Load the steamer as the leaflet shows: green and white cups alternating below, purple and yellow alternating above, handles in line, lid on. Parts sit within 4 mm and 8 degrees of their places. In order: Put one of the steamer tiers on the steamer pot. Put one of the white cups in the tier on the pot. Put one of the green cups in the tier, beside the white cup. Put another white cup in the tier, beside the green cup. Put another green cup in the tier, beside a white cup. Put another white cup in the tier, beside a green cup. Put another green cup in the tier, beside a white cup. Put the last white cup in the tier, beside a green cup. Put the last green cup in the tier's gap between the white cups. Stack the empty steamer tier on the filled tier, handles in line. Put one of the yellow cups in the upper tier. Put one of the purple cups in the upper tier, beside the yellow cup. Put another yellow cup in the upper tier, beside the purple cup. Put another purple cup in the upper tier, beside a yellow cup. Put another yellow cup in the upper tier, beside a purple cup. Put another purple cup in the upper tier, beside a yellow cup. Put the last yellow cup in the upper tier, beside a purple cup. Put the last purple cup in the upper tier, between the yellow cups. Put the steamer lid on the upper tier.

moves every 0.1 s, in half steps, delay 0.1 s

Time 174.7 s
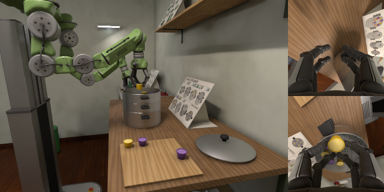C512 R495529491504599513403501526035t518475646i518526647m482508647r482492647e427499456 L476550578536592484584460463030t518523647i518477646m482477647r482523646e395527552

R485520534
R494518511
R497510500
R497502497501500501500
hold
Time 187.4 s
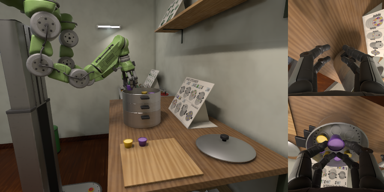C512 R483531502523597513451500587035t518475647i518526647m482508647r482492647e417516458 L476550578536592483584460463030t518523647i518477646m482477647r482523646e395527552

hold
R500518500
R501538501500498500500e496522496
R500552500e488524490
R499554499e486526488 Le501500501
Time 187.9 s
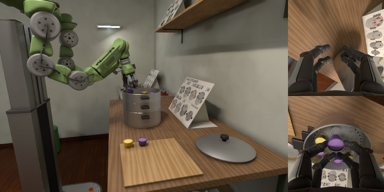C512 R483538502522597513450500587035t518475647i518526647m482508647r482492647e416519457 L476550578536592484584460463030t518523647i518477646m482477647r482523646e395527552

R497548497
R497536497
R499524499
R499514499
hold
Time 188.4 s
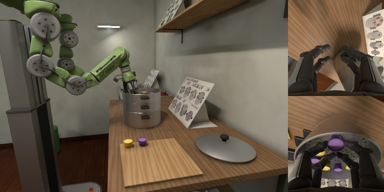C512 R483547502522597513450500587035t518475647i518526647m482508647r482492647e414524456 L476550578536592484584460463030t518523647i518477646m482477647r482523646e395527552

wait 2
Rt500489500i500510500
Rt500484499
R499500499t500483499i500510500
Rt500496500
Rt500505501i500499500
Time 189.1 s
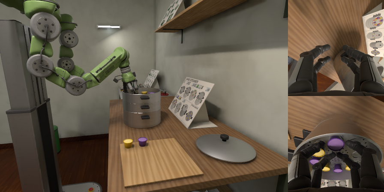C512 R483548502523597513450500587060t518459646i518535647m482508647r482492647e414525456 L476550578536592484584460463030t518523647i518477646m482477647r482523646e395527552

Rt500508501
hold
hold
Rt500501500
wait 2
R499470496
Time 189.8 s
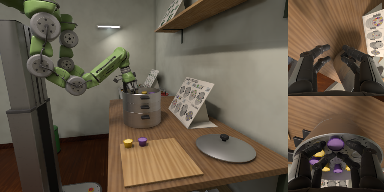C512 R483548502523597513450500587051t518467647i518534647m482508647r482492647e414525456 L476550578536592483584460463030t518523647i518477646m482477647r482523646e395527552

R499440490
R499422470498504504500
R500424448497506508500
R503448422494508511500e492424474 Le501502501
R505484401493510513500
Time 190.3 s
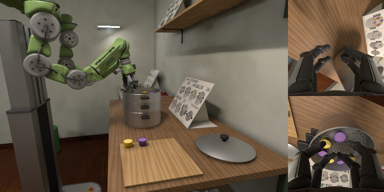C512 R483534497520597512452500588050t518467647i518533647m482508647r482492647e415515455 L476550578536592483584460463030t518523647i518477646m482477647r482523646e395527552

R506514393491512514500
R504534394493512515500
R504542397493510515500
R506546398493510513500
R506546398493510513500
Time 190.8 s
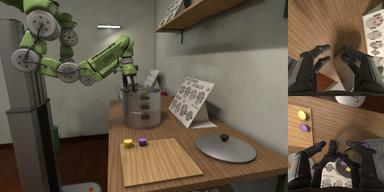C512 R485538468507600504461499592050t518467647i518533647m482508647r482492647e412508446 L476550578536592483584460463030t518523647i518477646m482477647r482523646e395527552

R504546400493512513500
R504548400494512514500
R504550400494510514500
R505556404494510514500
R505564412493510513500e522510482 Le501502501
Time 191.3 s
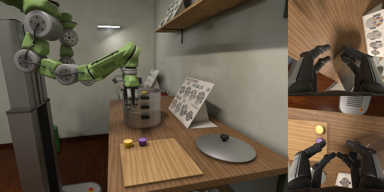C512 R486551441495600500470499596050t518467647i518533647m482508647r482492647e415510441 L476550578536592484584460463030t518523647i518477646m482477647r482523646e395527552

R503576425494510511500e520516484
R502584438495508510500e517528486 Le500498500
R500576459e510530490
R501560477e502528496 Le501496501
R497542491
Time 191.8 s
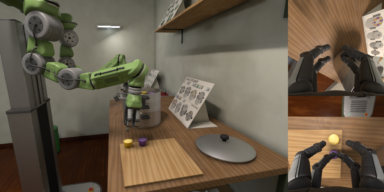C512 R486571425485599498477499597050t518467647i518533647m482508647r482492647e419516438 L476550577536592484584460463030t518523647i518477646m482477647r482523646e395527552

R499524499
R499510501
hold
hold
hold
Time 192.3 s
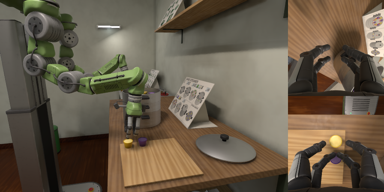C512 R486576425486599497477500597050t518467647i518533647m482508647r482492647e419518438 L476550578536592484584460463030t518523647i518477646m482477647r482523646e395527552

R499520499
R499538499
R497544500
R497538500499500499500
R497526500
